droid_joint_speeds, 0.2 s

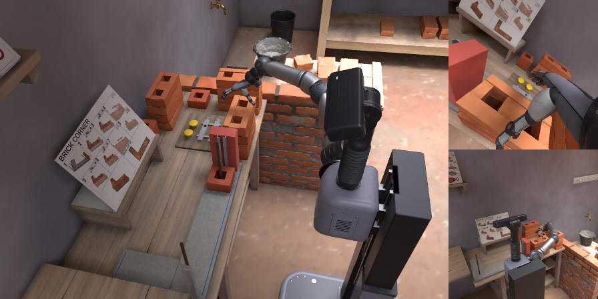R joints 131 75 38 53 -42 -62 -29, 499 -515 259, 0 31 -95, 100 -1 0, 81, tips 12 -29 92, 18 107 92, 3 108 94, -11 108 91. Torso joints 755. Base. Camera 161 749 1344, 22 -66 -72, -97 -25 -7

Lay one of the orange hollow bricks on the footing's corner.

[-0.28, -0.02, 0.01, -0.11, 0.27, 0.06, -0.18, 0.00, 0.000, 0.000, 0.000, 0.000, 0.000, 0.000, 0.000, 0.000, 0.000, 0.000, 0.000, 0.000, 0.000, 0.000, 0.000, 0.00]
